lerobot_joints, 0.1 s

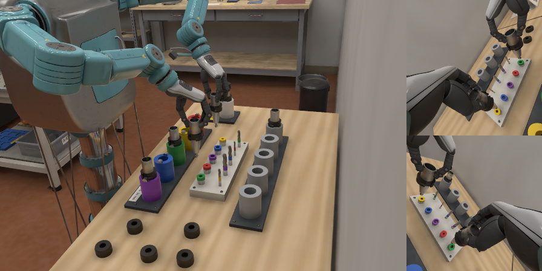R joints 85 39 -103 120 39 -65 78, 438 -95 221, 1 0 -100, 95 30 1, 22, tips 15 29 124, 24 65 125, 6 66 125. L joints 98 38 -118 120 41 -53 80, 438 105 220, 1 0 -100, -92 40 0, 22, tips 15 -28 124, 24 -65 126, 5 -66 126. Torso joints 477. Base. Camera 805 -1008 702, -31 83 -47, 95 32 -6
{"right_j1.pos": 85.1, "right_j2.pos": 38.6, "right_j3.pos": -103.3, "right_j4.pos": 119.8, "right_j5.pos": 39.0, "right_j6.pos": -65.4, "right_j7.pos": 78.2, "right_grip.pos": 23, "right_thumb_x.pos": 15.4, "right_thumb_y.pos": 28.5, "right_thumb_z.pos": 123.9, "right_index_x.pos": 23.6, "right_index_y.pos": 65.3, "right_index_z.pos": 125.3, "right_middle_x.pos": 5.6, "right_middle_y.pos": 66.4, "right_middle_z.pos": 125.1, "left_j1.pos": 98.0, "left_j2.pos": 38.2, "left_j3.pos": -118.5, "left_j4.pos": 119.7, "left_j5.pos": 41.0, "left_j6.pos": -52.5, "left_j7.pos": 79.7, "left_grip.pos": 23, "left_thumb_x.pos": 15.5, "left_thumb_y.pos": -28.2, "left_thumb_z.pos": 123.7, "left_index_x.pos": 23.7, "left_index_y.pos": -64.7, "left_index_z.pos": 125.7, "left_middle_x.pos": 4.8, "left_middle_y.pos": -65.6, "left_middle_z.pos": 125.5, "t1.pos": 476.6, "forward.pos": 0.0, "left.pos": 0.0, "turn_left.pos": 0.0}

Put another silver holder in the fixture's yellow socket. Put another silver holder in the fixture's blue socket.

{"right_j1.pos": 83.6, "right_j2.pos": 39.8, "right_j3.pos": -104.3, "right_j4.pos": 130.8, "right_j5.pos": 34.8, "right_j6.pos": -73.7, "right_j7.pos": 86.0, "right_grip.pos": 8, "right_thumb_x.pos": 18.4, "right_thumb_y.pos": 57.4, "right_thumb_z.pos": 112.8, "right_index_x.pos": 21.4, "right_index_y.pos": 51.3, "right_index_z.pos": 120.9, "right_middle_x.pos": 5.5, "right_middle_y.pos": 51.6, "right_middle_z.pos": 119.0, "left_j1.pos": 95.8, "left_j2.pos": 39.1, "left_j3.pos": -117.8, "left_j4.pos": 131.7, "left_j5.pos": 34.8, "left_j6.pos": -65.6, "left_j7.pos": 92.9, "left_grip.pos": 7, "left_thumb_x.pos": 18.3, "left_thumb_y.pos": -56.4, "left_thumb_z.pos": 112.4, "left_index_x.pos": 22.0, "left_index_y.pos": -49.0, "left_index_z.pos": 119.6, "left_middle_x.pos": 5.5, "left_middle_y.pos": -51.0, "left_middle_z.pos": 118.9, "t1.pos": 476.0, "forward.pos": -0.1, "left.pos": -0.3, "turn_left.pos": 0.0}
